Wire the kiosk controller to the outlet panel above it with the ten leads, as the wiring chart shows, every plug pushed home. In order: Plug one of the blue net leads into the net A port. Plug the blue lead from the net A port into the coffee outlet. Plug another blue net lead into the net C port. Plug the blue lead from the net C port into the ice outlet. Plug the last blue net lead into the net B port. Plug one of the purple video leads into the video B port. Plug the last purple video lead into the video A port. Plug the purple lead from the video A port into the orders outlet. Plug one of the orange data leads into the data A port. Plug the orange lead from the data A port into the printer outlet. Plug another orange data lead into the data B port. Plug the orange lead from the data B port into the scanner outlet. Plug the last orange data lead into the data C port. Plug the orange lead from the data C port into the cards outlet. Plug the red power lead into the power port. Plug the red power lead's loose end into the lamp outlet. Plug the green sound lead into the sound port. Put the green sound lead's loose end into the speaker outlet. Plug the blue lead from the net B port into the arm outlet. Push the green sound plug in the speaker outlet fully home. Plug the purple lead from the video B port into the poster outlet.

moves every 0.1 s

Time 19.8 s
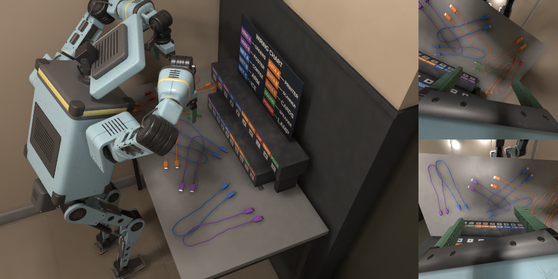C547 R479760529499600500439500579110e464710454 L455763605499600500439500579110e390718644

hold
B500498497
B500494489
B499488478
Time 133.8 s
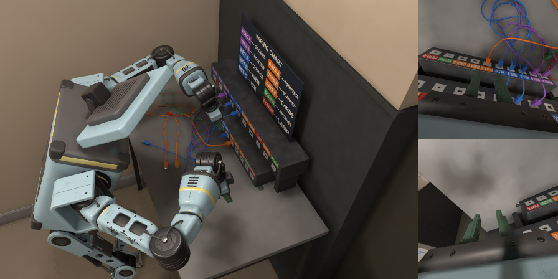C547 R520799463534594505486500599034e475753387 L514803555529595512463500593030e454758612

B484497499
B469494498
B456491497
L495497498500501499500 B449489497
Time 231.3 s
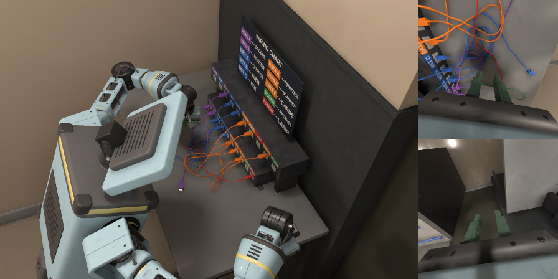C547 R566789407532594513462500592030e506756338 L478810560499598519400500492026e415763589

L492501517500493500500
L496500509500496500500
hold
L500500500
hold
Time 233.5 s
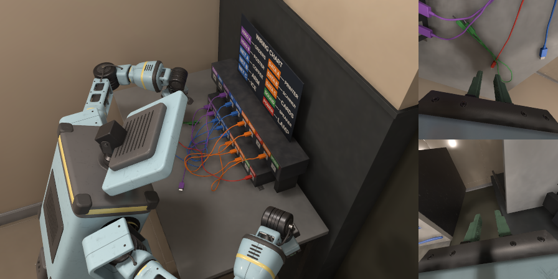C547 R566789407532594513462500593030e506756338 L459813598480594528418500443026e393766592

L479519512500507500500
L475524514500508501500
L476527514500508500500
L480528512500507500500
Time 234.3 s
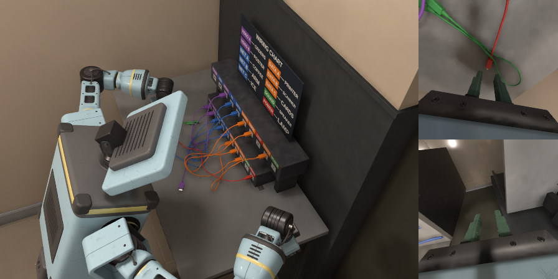C547 R566789407532594513462500593030e506756338 L446831606484594531411500455026e378770590

hold
L497507506500501500500
L494515512
L494521512
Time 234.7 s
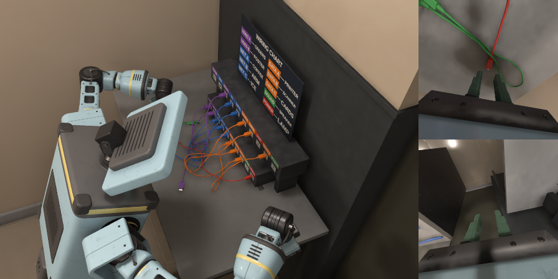C547 R566789407532594513462500593030e506756338 L445834608484594531410500456026e377770590

L496523509
L499520503
L501515498
L503508493
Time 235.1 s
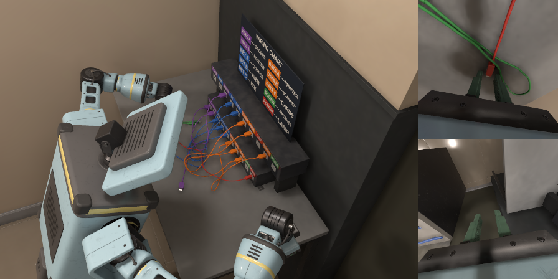C547 R566789407532594513462500593030e506756338 L444842610484594531410500456026e378771590

L505503491
L506500490
L505500490
L503500493
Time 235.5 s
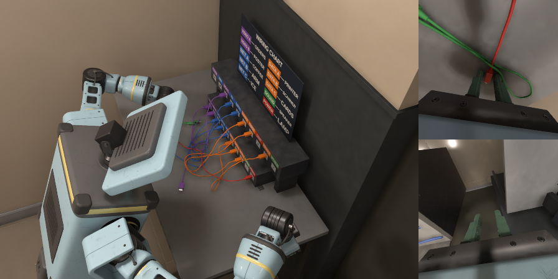C547 R566789407532594513462500593030e506756338 L446843606484594531410500456026e380772590

hold
hold
hold
L500500500500500499474
hold
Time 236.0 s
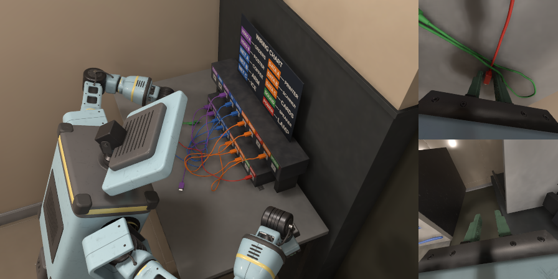C547 R566789407532594513462500593030e506756338 L446843605485594531410500456023e380772590

hold
hold
hold
hold
L500500501500500500515
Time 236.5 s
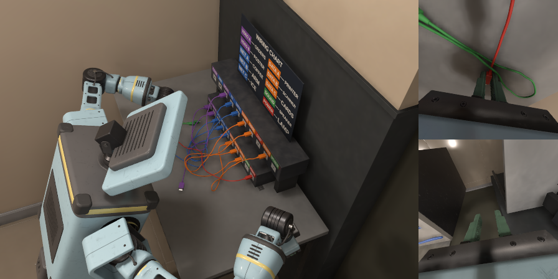C547 R566789407532594513462500593030e506756338 L446843605485594531410500456012e380772590

L500500501500500500512
hold
hold
L500494499500501500500
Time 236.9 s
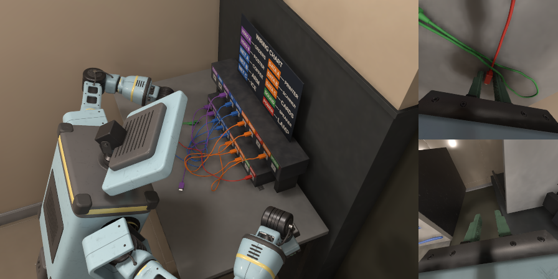C547 R566789407532594513462500593030e506756338 L446843606485594531410500456024e380772590

L500483499
L504474499499508500500
L509470497497519499500
L512476496495528499500
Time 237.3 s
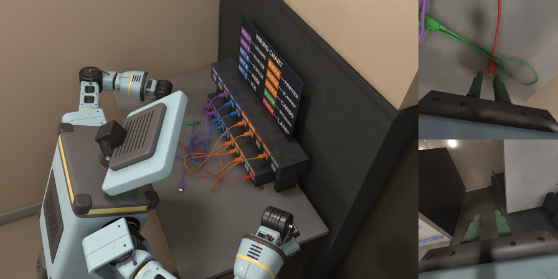C547 R566789407532594513462500593030e506756338 L449832605492595530403500474024e377770590

L514487496494533500500
L515496495494535500500
L515498495494535500500
L514499494494535502500
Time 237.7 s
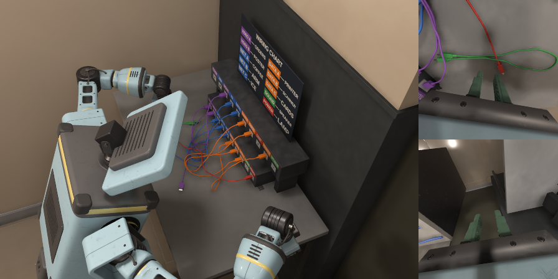C547 R566789407532594513462500593030e506756338 L455829602506597522404500526024e375769589

L514499494494536503500
L513500494494536503500
L512501494495535504500
L513502494496535505500
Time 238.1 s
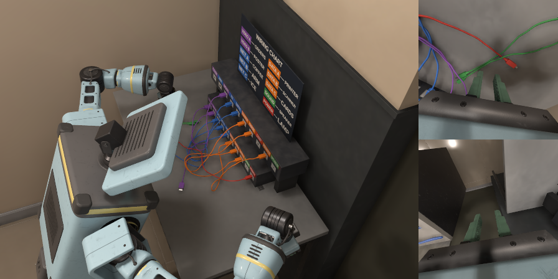C547 R566789407532594513462500593030e506756338 L461830600509599509431499572024e379770590

L512502494496535505500e516500503
L511503494497535505500e519498503
L511503496498534505500
L509503497498529505500
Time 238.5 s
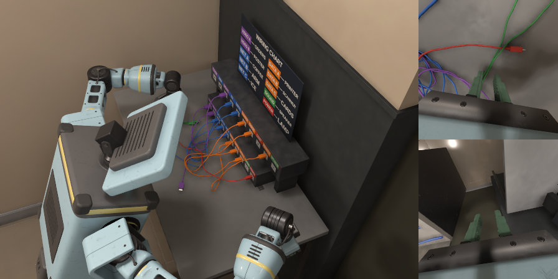C547 R566789407532594513462500593030e506756338 L466831597503600501475500597024e386770591

L507503497499522504500
L504502498500514503500
hold
hold
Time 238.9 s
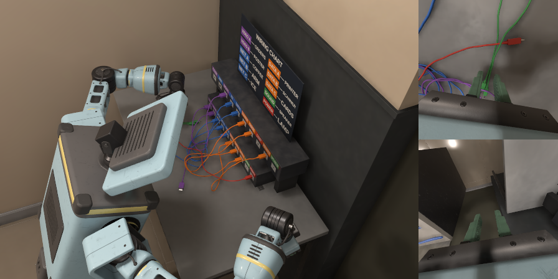C547 R566789407532594513462500593030e506756338 L467831597500600500492500600024e391770592

hold
L503508502
L505516504
L505522504
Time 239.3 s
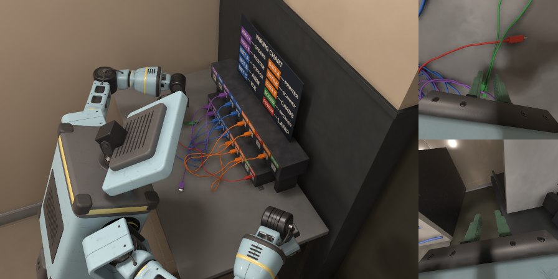C547 R566789407532594513462500593030e506756338 L468836598500600500492500600024e392771592

L504523503
L502520501
L500515500
L500508500
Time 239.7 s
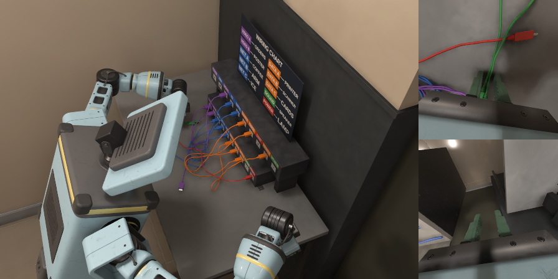C547 R566789407532594513462500593030e506756338 L469844598500600500492500600024e394774592

hold
hold
L500500500500499499476
hold
L500500501500500500500
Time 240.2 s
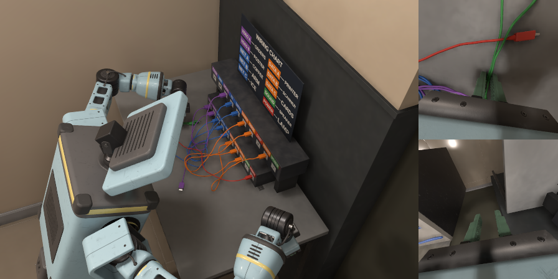C547 R566789407532594513462500593030e506756338 L469844598501600500491500600007e394774592

hold
L500500500
hold
hold
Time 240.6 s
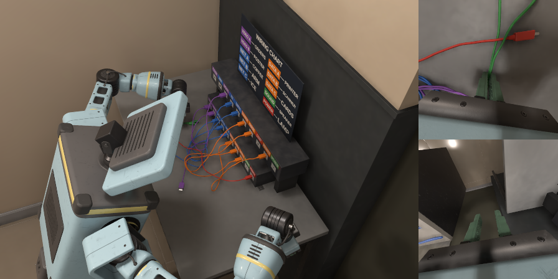C547 R566789407532594513462500593030e506756338 L469844598500600500491500600006e394774592

L491498499
L483495499
L479493499
L478491500500501500500
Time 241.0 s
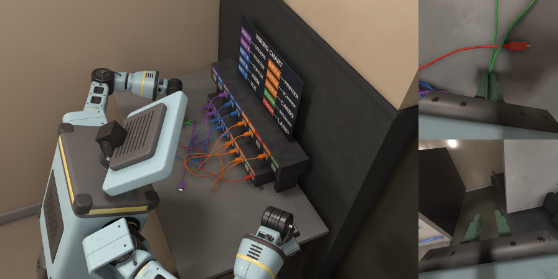C547 R566789407532594513462500592030e506756338 L463842598501600500491500600006e388773591

L478487504500502500500
L479484508500502501500
L479483512500503501500
L479484515500504500500
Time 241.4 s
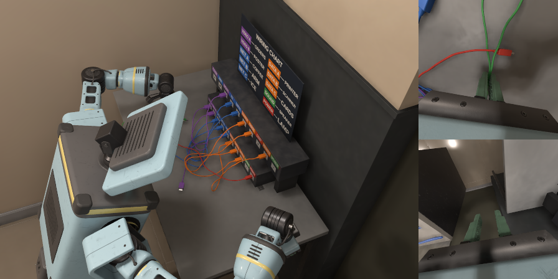C547 R566789407532594513462500593030e506756338 L454836601500600500495500600006e378770590

L479489520500504500500
L480494524500504500500
L480497526500504500500
L481498527500503500500
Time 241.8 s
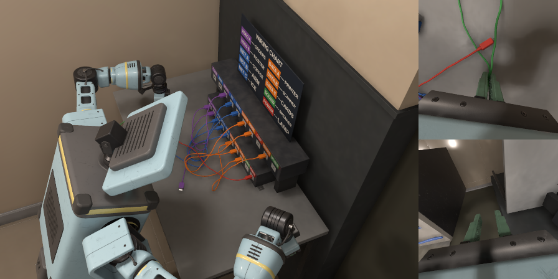C547 R566789407532594513462500593030e506756338 L445832611501600500501500600006e372769588

L481499527501503501500
L482500528501503501500
L483503528
L484506528
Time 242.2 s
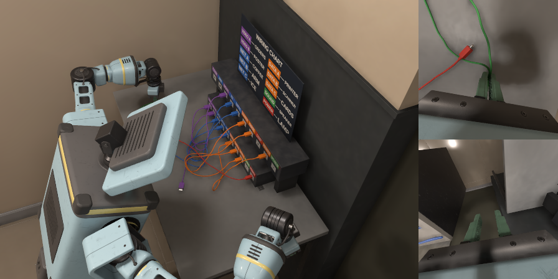C547 R566789407532594513462500593030e506756338 L437833623500600500504500600006e370769588

L485508528501501500500
L486510527
L487513521
L489516514
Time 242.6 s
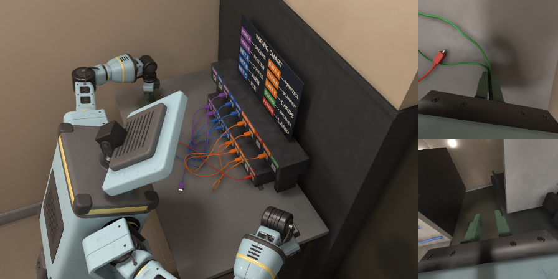C547 R566789407532594513462500593030e506756338 L431837634500600500505500600006e370769588

L491517507
L493515502
L496509500
L498503500
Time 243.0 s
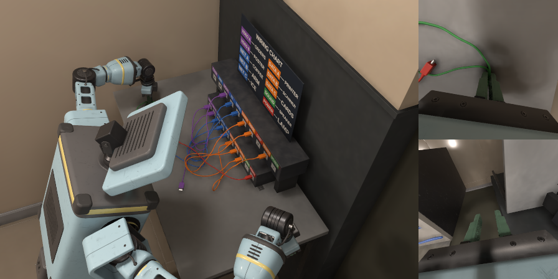C547 R566789407532594513462500593030e506756338 L428843636500600501505499600006e370770588

hold
hold
L500500500499500500521
hold
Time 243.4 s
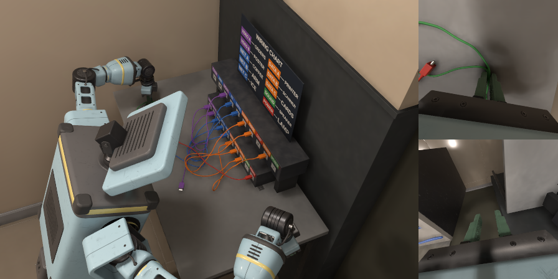C547 R566789407532594513462500593030e506756338 L428843636500600500505500600016e370770588

L501500500500500500500
hold
hold
L500494500
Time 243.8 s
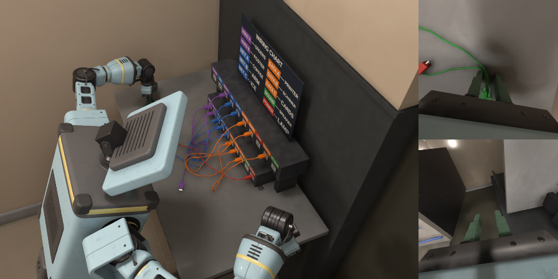C547 R566789407532594513462500593030e506756338 L428843636500600500505500600027e370770588

L500486500
L499478500
L499473500
L500475500
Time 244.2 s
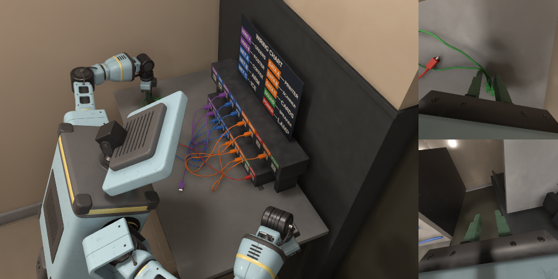C547 R566789407532594513462500593030e506756338 L428835636500600500505500600027e369769588

L500481500
L500490500
hold
L500500500
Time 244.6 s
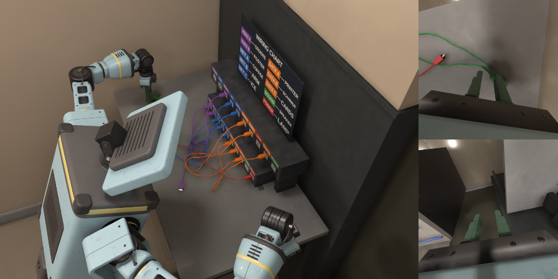C547 R566789407532594513462500593030e506756338 L428829636500600500505500600027e368768587

hold
hold
B494500500
B481500500
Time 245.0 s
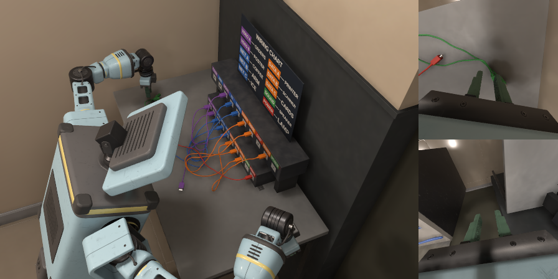C547 R566789407531594513462500593030e505756338 L428830636500600500505500600027e368768587

B468501500
B463501500
B470501500
B486500500
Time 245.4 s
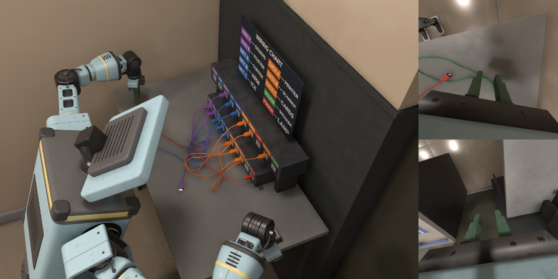C547 R551788401532594513462500593030e492756333 L413829631501600500505500600027e355768582

hold
hold
hold
hold
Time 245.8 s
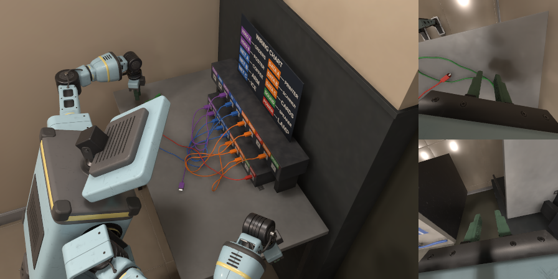C547 R553789402531594513462500593030e492756333 L415830631500600500505500600027e355768582

hold
hold
hold
L502500498500492499500
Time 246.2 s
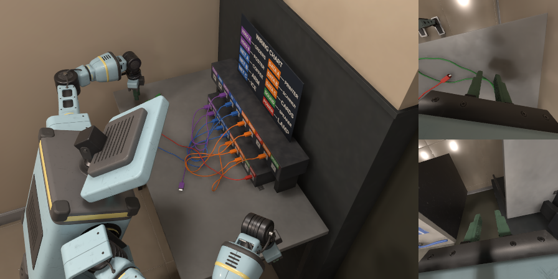C547 R552789402531594513462500593030e492756333 L414829631500600500505500600027e354768582

L504499496500483498500
L506499493500475497500
L509498490501469496500
L509497488502466495500
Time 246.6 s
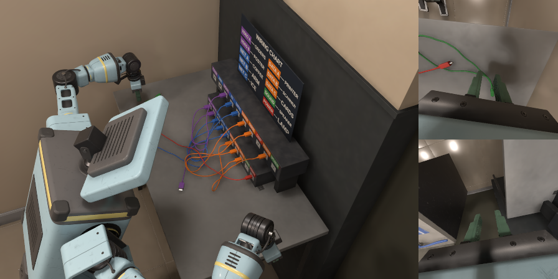C547 R552789402532594513462500593030e492756333 L417829628504600502470500595027e353768581

L509497488502465495500
L508498488502465496500
L509498488503465496500
L508498489504464496500
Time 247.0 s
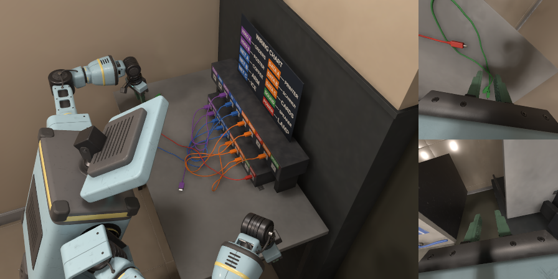C547 R552789402532594513462500593030e492756333 L420828622507599509426499567027e349767580

L507498489504464497500
L507498488504465498500
L507497488504465498500
L507497489504465498500
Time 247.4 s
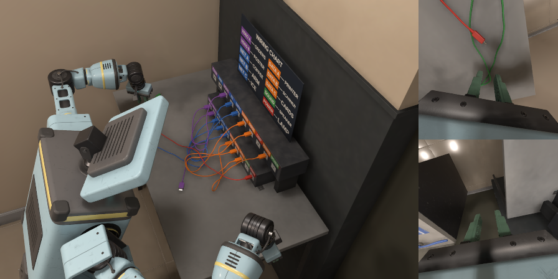C547 R552789402532594513462500593030e492756333 L424827617503598519402499520027e350766580

L507498489504464499500
L506498488505464500500
L506498487505465501500
L505498487504464502500
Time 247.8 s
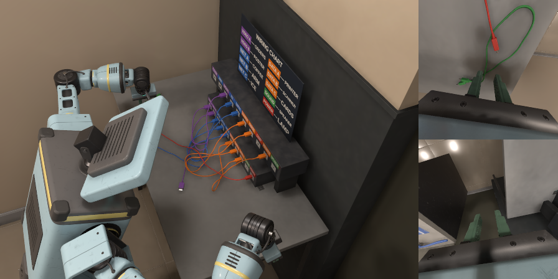C547 R552789402532594513462500593030e492756333 L426826612491596525406500467027e356768582

L505498487504464502500
L505500487504465503500e525504507
L505503488503468503500
L504510492502479502500
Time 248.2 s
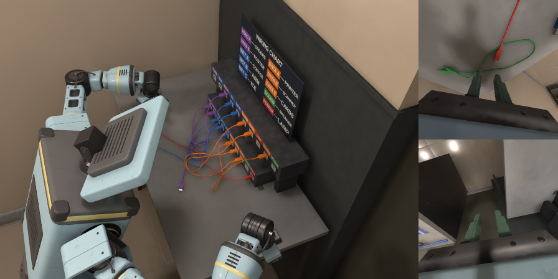C547 R552789402532594513462500593030e492756333 L428826607475594522434500425027e366770585

L501518495500490501500
L500513498500497500500
L500505500
hold
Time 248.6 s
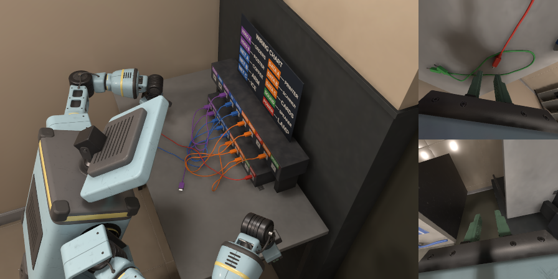C547 R552789402532594513462500593030e492756333 L429831605472594520441500419027e368772585

hold
L500506493500504500496
L499513487500509500500
L499519487500510500500
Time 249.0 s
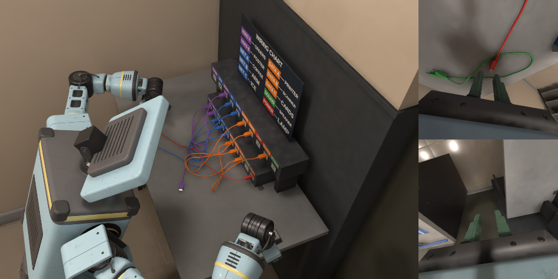C547 R552789402532594513462500593030e492756333 L429834603473594522436500423023e367772585

L499522490500508500500
L500521494500505500500
L500517498
L500509500
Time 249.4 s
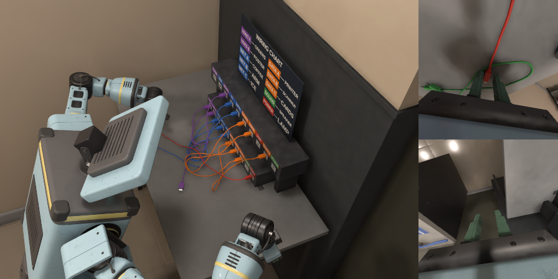C547 R552789402532594513462500593030e492756333 L428842600475594524430500429023e367774585

L500503500
hold
hold
L500502500499500500478
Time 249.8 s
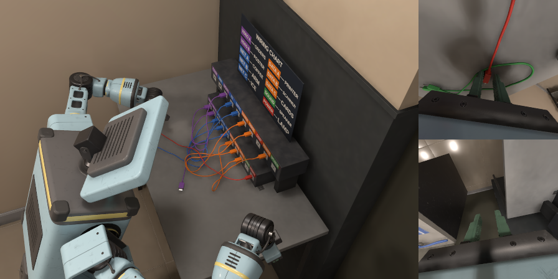C547 R552789402532594513462500593030e492756333 L428842600476594524430500428023e367774585

hold
hold
hold
hold
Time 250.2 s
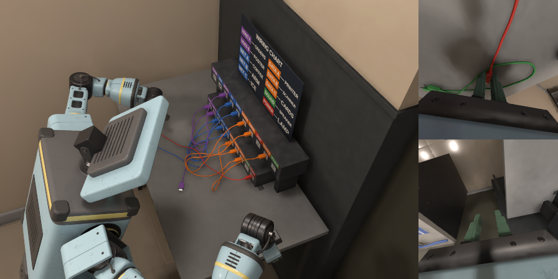C547 R552789402532594513462500593030e492756333 L429842600476594524430501428012e367774585

hold
L499490499
L499477498
L502464492500504500500
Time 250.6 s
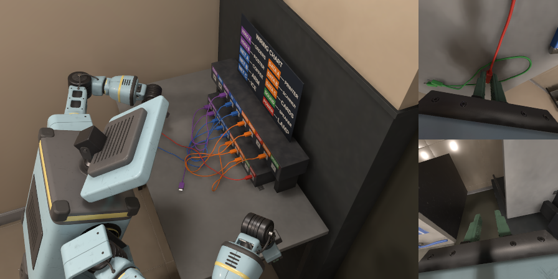C547 R552789402532594513462500593030e492756333 L429836599476594524430500429012e366773585

L506460483500510500500
L512469469500518500500
L517482458500525500500
L522487452500528500500
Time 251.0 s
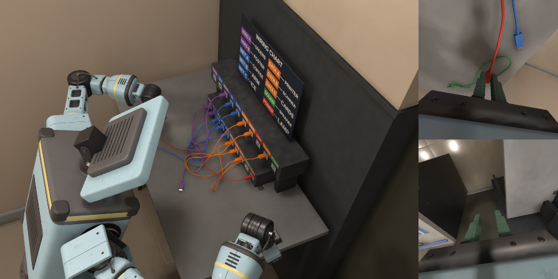C547 R552789402532594513462500593030e492756333 L434824584485594530411501454012e367771585

L525488453499528500500e525500503
L528488455499528500500
L532488457499527500500
L536489459499526500500
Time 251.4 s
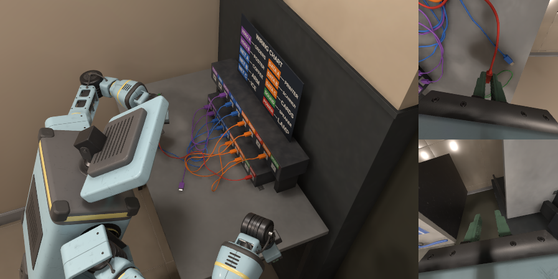C547 R552789402532594513462500593030e492756333 L447818565498594533400500494012e380772586

L540490462500526500500
L543490466500525500500e546499495
L545490469499524500500e545496492
L547490471499523500500
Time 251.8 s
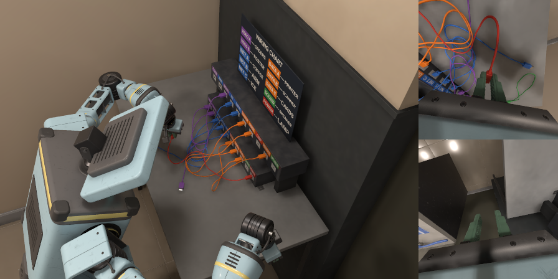C547 R552789402532594513462500593030e492756333 L466814550510595531405500531012e400772584

L548491473500522500500
L550490476500521500500
L551491479500520500500
L551491480499520499500
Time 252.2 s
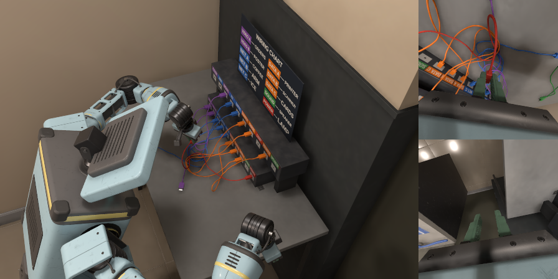C547 R552789402532594513462500593030e492756333 L488810540518595526419499559012e419771577

L551492481499519499500
L552492483500518499500e533492478
L552492484500518500500e532491476
L553492485500518500500e531493474
